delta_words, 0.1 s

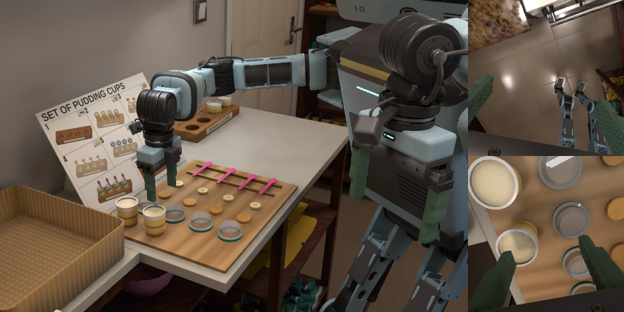R -158 587 1049, 1 100 2, 48 -2 88, 70. L 209 336 557, 0 100 0, -51 0 86, 110. Base. Camera 1560, 1 43 90, 100 -2 0

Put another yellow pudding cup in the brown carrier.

R left 4 near 32 tipaway 0 L right 0 B500500500
